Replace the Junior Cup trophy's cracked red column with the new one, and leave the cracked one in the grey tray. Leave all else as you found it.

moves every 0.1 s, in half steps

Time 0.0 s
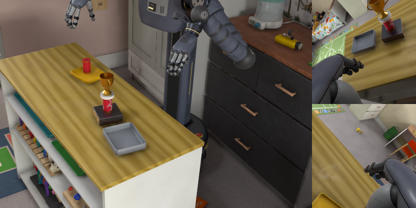C532 R430670682500600500437500422096t515488623i521606624m504606625r487607622l472604602e398652760 L532693628500600500563500578096t515512623i521394624m504394625r487393622l472396602e606698660

hold
L500500500507504502500e507492499
L500500497517512504500e516478496
L502500496524516505500e524464494
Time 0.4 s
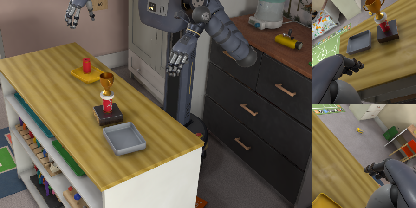C532 R430670682500600500437500422096t515488623i521606624m504606625r487607622l472604602e398652760 L532693628499600508567495574096t515512623i521394624m504394625r487393622l472396602e608695660

L502500496530518505500e523462492
L500500494532520506500
L500500494531522507500
L499502496531520507500e492490488
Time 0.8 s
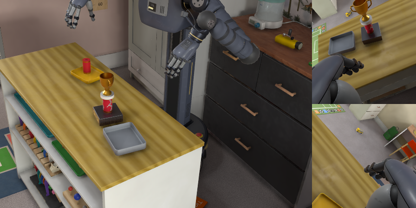C532 R430670682500600500437500422096t515488623i521606624m504606625r487607622l472604602e398652760 L532693628497595531578482560096t515512623i521394624m504394625r487393622l472396602e609690658

L499502496527518505500e502476487
L500500497517512504500
L501498499507504502500
L500498500
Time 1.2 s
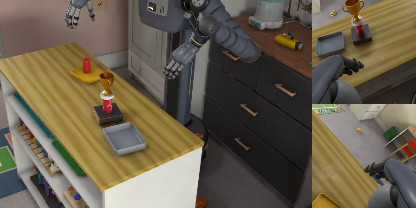C532 R430670682500600500437500422096t515488623i521606624m504606625r487607622l472604602e398652760 L532693628498591542582478552096t515512623i521394624m504394625r487393622l472396602e609687656

L500500500500500500500
hold
hold
B500500506
B500500521
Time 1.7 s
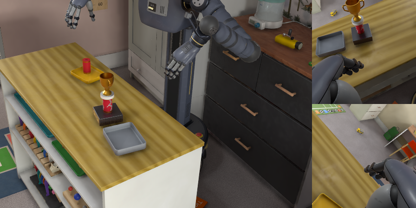C532 R431670681500600500438500422096t515488623i521606624m504606625r487607622l472604602e398652759 L533693628498591542582478553096t515512623i521394624m504394625r487393622l472396602e609687656

B500500537
R504500499 L504500499 B500500544
B500500536
B500500519
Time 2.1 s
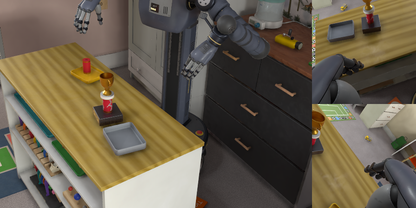C532 R442670670500600500447500415096t515488623i521606624m504606625r487607622l472604602e400652744 L549694629493591541576478562096t515512623i521394624m504394625r487393622l472396602e621687666

R494500503 L494498503
hold
hold
hold
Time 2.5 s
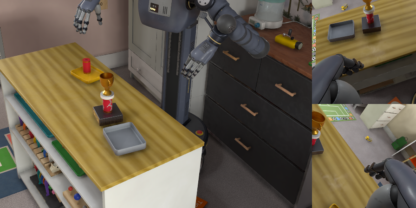C532 R441670670500600500447500415096t515488623i521606624m504606625r487607622l472604602e400652743 L548693629493591541576478562096t515512623i521394624m504394625r487393622l472396602e622687666

hold
hold
hold
hold
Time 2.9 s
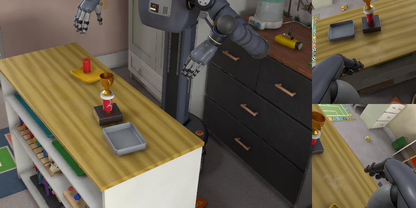C532 R441670670500600500447500415096t515488623i521606624m504606625r487607622l472604602e400652743 L548693629493591541576478562096t515512623i521394624m504394625r487393622l472396602e622687666

Li501500500r500507501l500501500
Li502500500m501500500r500533498l502518507
Lm502500500r502561474l505549500
Li502500500r502554453l507562474
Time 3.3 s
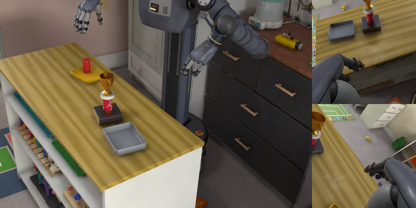C532 R441670670500600500447500415096t515488623i521606624m504606625r487607622l472604602e400652743 L548693629493591541576478562096t515512623i523394624m505394625r486445608l474433608e622687666

Lr504530452l505543455
Lr502507473l503514462
Lr500501492l501500480
Lr500500495
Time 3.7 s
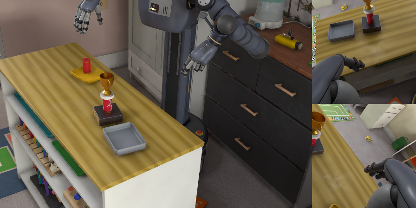C532 R441670670500600500447500415096t515488623i521606624m504606625r487607622l472604602e400652743 L548693629493591541576478562096t515512623i524395624m506394625r490460570l479461562e622687666

Lr500499496l501500496
Ri501500500r500494501l500499500 Lr500500498
Ri502500500m501500500r500467498l502482507 Lr500500499
Rm502500500r502439474l505451500 Lr500500499
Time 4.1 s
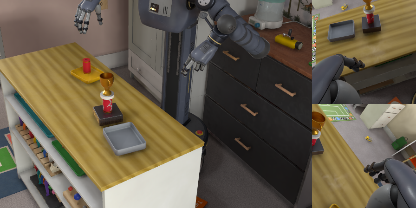C532 R441670670500600500447500415096t515488623i522605624m505606625r487584622l473593607e400652743 L548693629493591541576478562096t515512623i524395624m506394625r490460567l479461560e622687666

Ri502500500m502500500r502445453l507438474
Rr504470452l505457454
Rr502495472l503486462
Rr500499489l501500481
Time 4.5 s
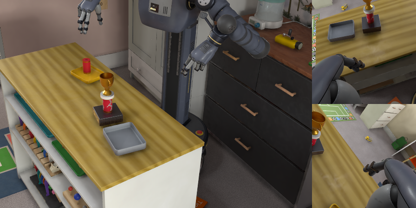C532 R441670670500600500447500415096t515488623i524605624m506606625r490540570l478539565e400652743 L548693629493591541576478562096t515512623i524395624m506394625r490460566l479461559e622687666

Rr500500495l501501493
R500504494499500499500t500507501i500490501m500493500 L493498498t500493501i500510501m500508500
R501514483495500494500t500512501i500485501m500488500l500500498 L479494495497504500500t500488501i500515501m500512500
R503530465489502488500t500512501i500487500m500488500 L458490487494506500500t500488501i500513500m500512500
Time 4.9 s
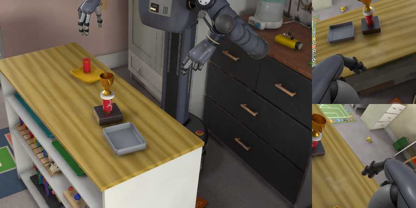C532 R442672667503600497447499415083t515497624i524593626m506597625r490540566l479539560e400653743 L546693628494591540577479561083t515503624i524407626m506403625r490460566l479461559e620687665

R502546446485504484500t500513500i500489500m500488500 L436484480490508501500t500488500i500504500m500511500
R506558432482504478500t500512500i500489500m500488500 L419480477487512501500t500495500i500504500m500505500
R507564425480504475500t500511500i500495500m500488500 L409476475487514501500t500496500i500503500m500505500
R506566424477504475500t500505500i500496500m500495500 L405476474486514502500t500494500i500505500m500502500r500500499
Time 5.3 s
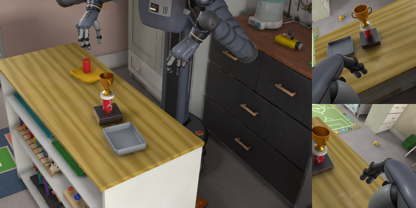C532 R444685652519597484444497417057t515511624i524583625m506583625r490540566l479539560e401663742 L528688622497594533582484555068t515495624i524412625m506411625r490460566l479461559e606687654

R506566424475504476500t500500501i500499500m501500500 L406476472486512502500t500498500i500501500r499500500
R507566422477506475500t500506500i500495500m500498500r500500499l500500499 L408476474486512502500
R509566421476506474500t500501500i500499500m500498500r500501500l501500500 L408476474486514502500i500499500
R507566422476506474500t500506499i500496499m500496499r500500499 L406478472486514502500
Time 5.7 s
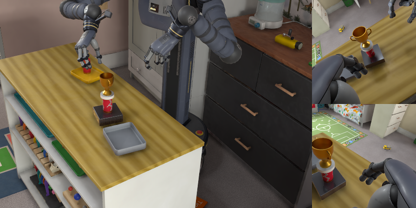C532 R446699635535588468440495420052t515514625i524579625m506581625r490540566l479539559e405676740 L508683616499597523587490548066t515493624i524413625m506412625r489460566l479461559e587684646

R507568422477504475500t500499500i500501500m500499500r500500501 L405480474486514502500r501500500
R507566425477504475500t500499500 L405484474484514501500
R507562428478506476500 L406488472484512501500
R505552438480506481500 L406490472486512502500
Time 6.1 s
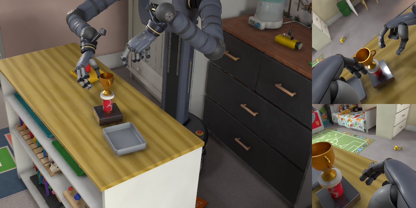C532 R448712619548575454437494423052t515513625i524580625m506580625r490540567l479539560e413688736 L487680610501599513592494540066t515494624i524413625m506412625r490460566l479461559e568679642

R505538455485504487500 L405494474486514502500
R502522473492502491500 L408496474486514502500
R500508489 L412496475486512502500
L426496479489510502500
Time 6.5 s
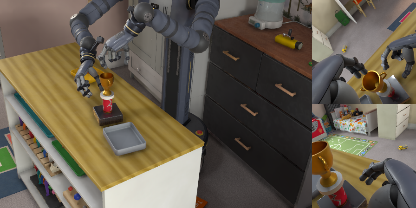C532 R449716613552570450436493424052t515513625i524580625m506580625r490540567l479539560e417692734 L468679604501600503595498530066t515494624i524413625m506412625r491460566l479461559e551672642

L447498484491508502500
L471498489494504503500
L487500495
hold
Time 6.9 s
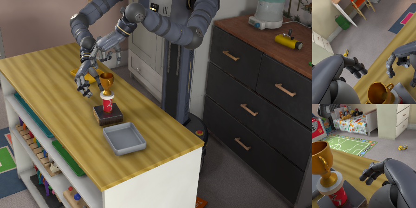C532 R449716613552570450436493424052t515513625i524580625m506580625r490540567l479539560e417693734 L462679602500600500596500528066t515494624i524413625m506412625r491460566l479461559e545668643

hold
R509506492 L501510501500500500500t500498500i500502500m500502500
R519514482 L501520499t500495500r500500499
R529522476 L501530499t500499500r499500500
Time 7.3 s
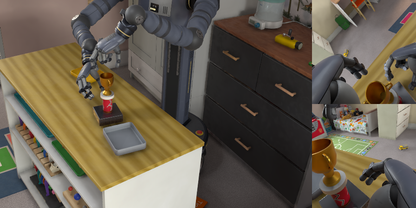C532 R451718611552569450436493424052t515513625i524580625m506580625r490540567l479539560e419693732 L462682602500600500596500528062t515491624i524414625m506414625r490460566l479461559e545670643

R532524473 L501536499
R534526472 L500538500
R529524473 L500536500t500497500i500503500m501504500
R521522481 L500530500t500494500m500503500
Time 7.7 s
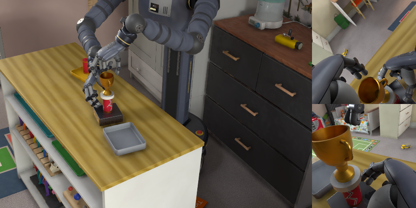C532 R458723605552570450436493424052t515513625i524580625m506580625r490540567l479539560e426695726 L462690602500600500596500528059t515490624i524416625m506416625r490460566l479461559e546674644

R510520491 L500522500t500497500i500503500m500503500
R504518499 L500514500t500496500i500505500m500505500
R501518501 Lt500496500i500505500m500505500
R500520503 Li500505500m500505500
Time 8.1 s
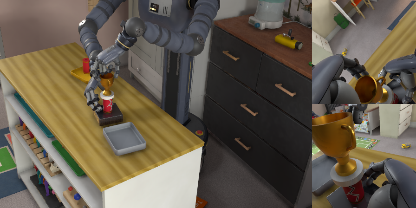C532 R459727604552569450436493424052t515513625i524580625m507580625r490540567l479539560e429696725 L462692601500600500596500528050t515485624i524420625m506420626r490460566l479461559e547676644

R500518503 Lt500496500i499500500m500501500
R500518503500500500500 Lt499500500i500501500
Lt500492499i500505499m500505498r500499499l500500499
Rt498499500 Lt501485498i500510499m500510498r500500497l500500497
Rm498500500 Lt502479496i499512498m500512497
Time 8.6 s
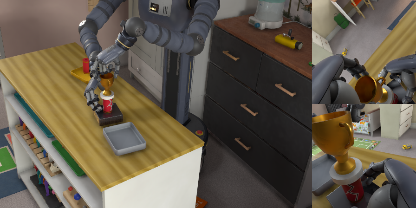C532 R459727605552568449436492424051t517514624i524580625m508581625r490540567l479539560e429697726 L462692602500600500596500528047t515483624i524421625m506421625r490460565l479461558e547676644

L500500500500496500500r500500497
R501518501t497498500 L500500500500474500500t502479495i499512498m500512497r500500497l501499498
R500522503t497498500m498499501 L500500500500450500500l501499498
L501500499500434500500t503479496r500500497l501499498
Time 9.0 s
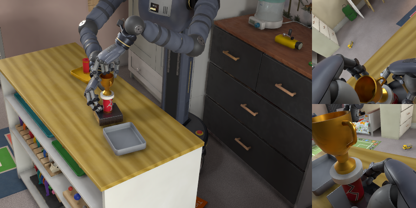C532 R459727605552568449436492423051t517514624i524580625m507582625r490540567l479539560e429697726 L462692602500600500589500545046t514482624i524422625m506421625r490460561l479460555e548678645

Rt496497500m497499501 L501500499500424500500r500499497l500500498
Rm497498501 L501500499500420500500
L501500499500420500500t502485497i499510499m500509498l500500499
Rt495496500 L500500497500426500500t500495500i499503500m500503500r500500501
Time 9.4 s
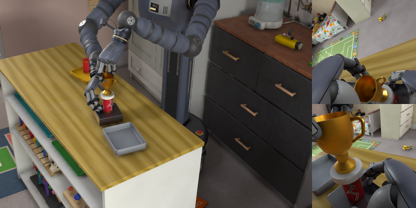C532 R459727605552568448436491424051t516514624i524580625m507581625r490540567l479539560e429697726 L462692602500600500552500586046t515482624i525421625m506421625r490459559l478460553e544679646

L500500497500436500500t499501500i500499500m500499500l500500501
L500500497500462500500t499502500i500498500m500498500
Rt495497500m497499500 L500502497t500503500i500497500m500497500
Rt494497500 Lt500504500i500496500m500496500
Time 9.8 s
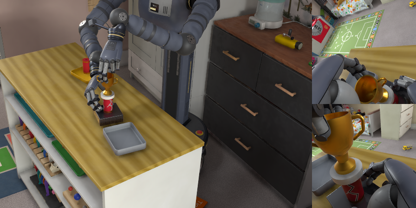C532 R459727605552568448436491424052t516514624i524580625m507581625r490540567l479539560e429697726 L462692602499600500524500597051t514485624i525419625m506419625r490460560l478460554e539678648

L494502497t500513500i500489500m500489500r500500502l501501502
Rt494496500 L469504493496514501500t500517500i499485500m500485500r500501503l501501504
L443504485491526505500t501514500i499489500m500489500
L429500467488532508500r500500502
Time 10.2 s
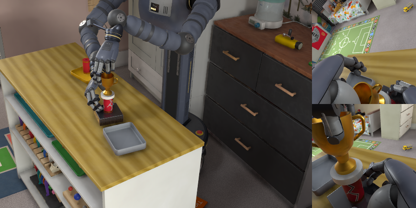C532 R459727605552568448436491424052t516513625i524580625m506580625r490540567l479539560e429697726 L456692601498600497533504594082t514501625i524404626m507405626r490460563l479461557e536677649

Rm498499501 L430496448488534508500r500500502l500500502
Rt493496499 L452496436490534507500r500500502
L480496431490532507500r500500502
L514498438491532502500t500498500
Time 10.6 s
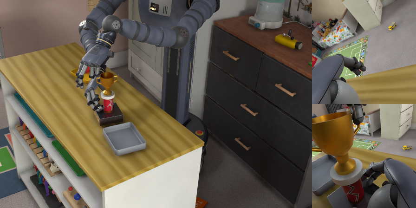C532 R459727605552568448436491424052t516513624i524580625m506580625r490540567l479539560e429697726 L446691589492599491555512583087t515506624i524404626m507404626r490460565l479461559e531671650

L539500451494532500500t500497500
Rm498500501 L556502478496532498500e563516474
Rt493497500 L563504507497532497500t498498500
L558504536499526496500t497500500
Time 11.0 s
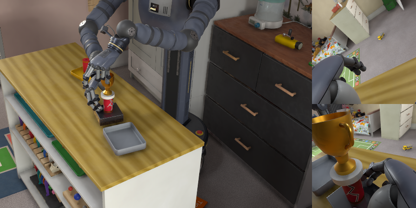C532 R459727605552568448436491424052t515512624i524580625m506580625r490540567l479539560e429697726 L457690584491599489573514567082t517501624i524404626m507404626r490460566l479461559e542674645

Rm498501501 L543504558500518497500
L514502571t498502500
L489502570t498504500
R496524501 L459504559t500504500
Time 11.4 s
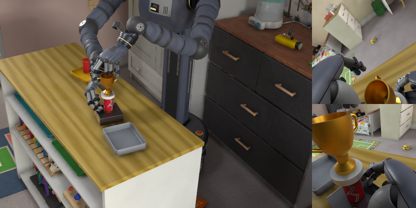C532 R459727605552568449436491424052t515513624i524580625m506580625r490540567l479539560e429697726 L461690598491599489578514561082t513501625i524404626m507404626r490460566l479461559e551681645

Rt493498500 L436504540
Rm499502502 L426504511t503503500
L426502481t504501500
Rm499502501 L442502452
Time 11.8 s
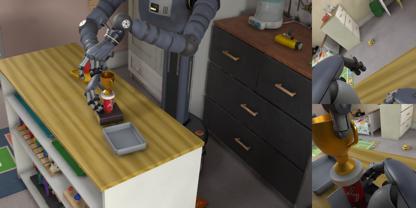C532 R459727605552568449436491424052t515513625i524580625m506580626r490540567l479539560e429697726 L447691602491599490578513561087t513506624i524404626m507404626r490460566l479461559e539678647

Rt493498499 L463502433t504498500
Rm498503500 L495502423t503497500
L521502426499500501500t501496500
L549502444t499495500
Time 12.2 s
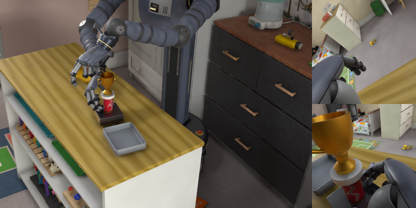C532 R459727605552568449436492424052t515513624i524580625m506581625r490540567l479539560e429697726 L445690588491599490578513561087t518505624i524404626m507404626r490460566l479461559e532669648

L566502466
L572504496t497498500
L567504525t496500500e583542484
L546504553t497502500
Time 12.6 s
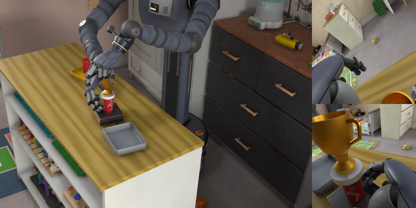C532 R459727605552568449436492423052t515513624i524580625m506581625r490540567l479539560e429697726 L459690587491599489578514561080t517499624i524404626m507404626r490460566l479461559e546676644

L521504567t497503500
Rt493497500 L487504569t498505500
L459504559
L438504539t501504500
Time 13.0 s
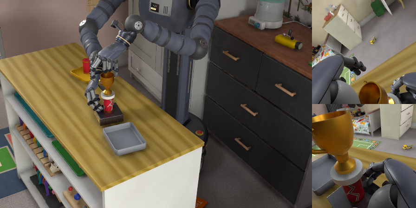C532 R460727605552568449436492423052t515513624i524580625m506581625r490540567l479539560e429697726 L459690601491599489578514561083t512502624i524404626m507404626r490460566l479461559e550681645

L426502514t503503500
L427502483
Rm499502501 L440502455t504499500
Rt493496499 L463502433t504498500
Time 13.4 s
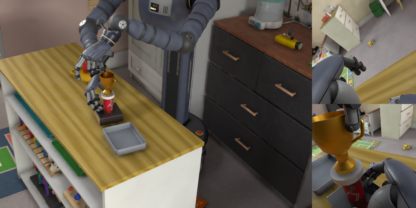C532 R459727605552568449436492423052t515514624i524580625m506581625r490540567l479539560e429697726 L445690599491599490578513561088t514507624i524404626m507404626r490460566l479461559e536675648

L490502425t503496501
L523502427
L548502440t499495501
L566502466
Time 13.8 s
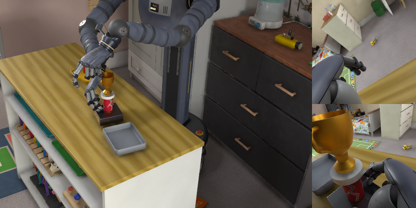C532 R459727605552568449436492424052t515514624i524580625m507581625r490540567l479539560e429697726 L448690586491599490578513561085t519504625i524404626m507404626r490460566l479461559e534669648

L574502494t497497500
Rt493496500 L565502527t496499500
Rt493495500m498501501 L549504550t496501499e570540490
L520504566t497503499
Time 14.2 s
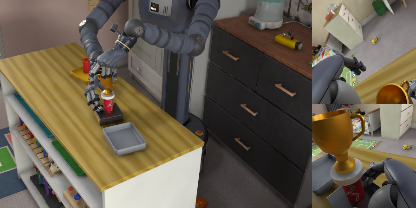C532 R459727605552568449436492424052t515513624i524580625m507581625r490540567l479539560e429697726 L461690590490599489578515561080t515498625i524404626m507404626r490460566l479461559e549678644

L493504569t498505499
L461504561t500505499
L439502543
Rm498502501 L426502514t503504500
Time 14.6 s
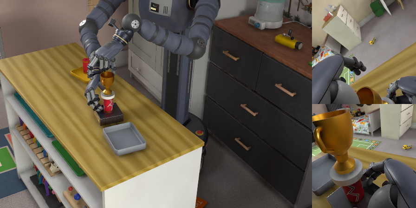C532 R459727605552568449436492424052t515513624i524580625m506580625r490540567l479539560e429697726 L455690603491599489578514561084t512503624i524404626m507404626r490460566l479461559e547681646

L426502484
L440502455t504500501
Rt493496500 L460502436t504498501
L490502425t503496501
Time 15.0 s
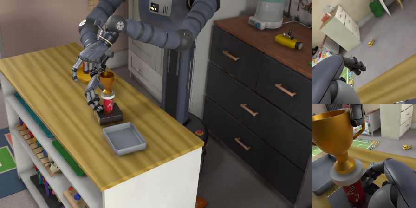C532 R459727605552568449436492424052t515513624i524580625m506580625r490540567l479539560e429697726 L443690596491599490578513561089t515508624i524404626m507404626r490460566l479461559e534673649

L519502426t502495501
L548502442t500494501
Rm498502501 L567502463t498495501
L572504493500502500500t497497500
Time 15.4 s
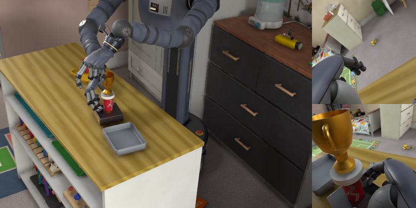C532 R459727605552568449436492424052t515513625i524580625m506580626r490540567l479539560e429697726 L451690585491599489578514561083t518502625i524404626m507404626r490460566l479461559e537671646

L566504524500504500500t497500500
L542506554502514496500
Rm498503501 L515506573506526492500t499502500e537520496
L489508570509532489500
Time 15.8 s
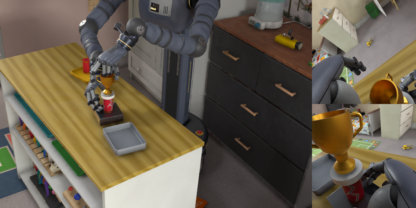C532 R459727605552568449436491424052t515513625i524580625m506580626r490540567l479539560e429697726 L461690595492599491584511553084t515502625i524404626m507404626r490460566l479461559e550678644

Rt493495499 L472510558510534488500
L466510545510534488500
L473506530510532491500t500498500i500504500m500504500
L500502508506520495500t500497500
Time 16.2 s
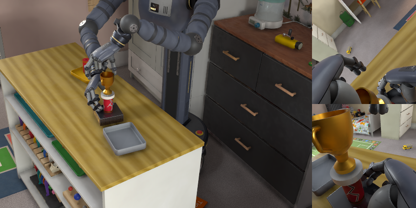C532 R459727605552568449436491424052t515513624i524580625m506580625r490540567l479539560e429697726 L456692606499600499595501531083t515503625i524405626m507404626r490460566l479461559e544676645

L526498490t500493500i500508500m500508500
L533500477t500490500i500504500m500505500
Rm499503500 L524502473i500504500m500505500
Rt493495500 L511504479t500498500i500504500m500504500
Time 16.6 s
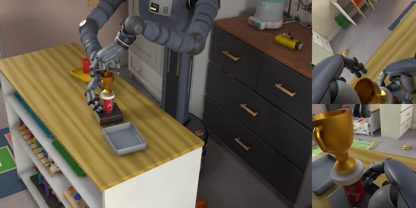C532 R459727605552568449436491424052t515513624i524580625m506581625r490540567l479539560e429697726 L462691603500600499596500528066t515493625i524411626m506412626r490460566l479461559e547676644

Lt500502500i500500499m500501500
Lt500496500i500502500m500503500r500499500
Lt500499499m500501499
Rm499503501 Lt500496499i500504500m500504499
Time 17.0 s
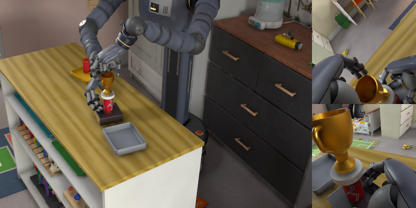C532 R459727605553568449436492424052t515513624i524580625m506581625r490540567l479539560e429697726 L462691602500600499596500528061t515491624i524414625m506415625r490460566l479461559e548675644

L497502497501500499500t500489499i500508500m500507499r500500497l500500498
Lt500493500m500508500r500500501l501500500
L497504497t500498500i500504500m500504500r500500501l500500501
Lt500495500i500502500r500500501l500500501
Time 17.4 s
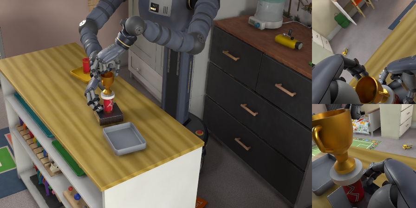C532 R459727605552568449436492424052t515513624i524580625m506581625r490540567l479539560e429697726 L462691602500600500596500528050t515486624i524421625m506421625r490460566l479461559e547675644

Rt492494499m498503502 Lt501486498i500505499m500504499r500500497l500500498
R497516500 Lt501478496i499509499m500508498
R497504497 Li499509499r500500497l501499497
R494492500504500502500t492490499i500505500m499508501 Lt501479496i499512499m500511498r500500497l501499497
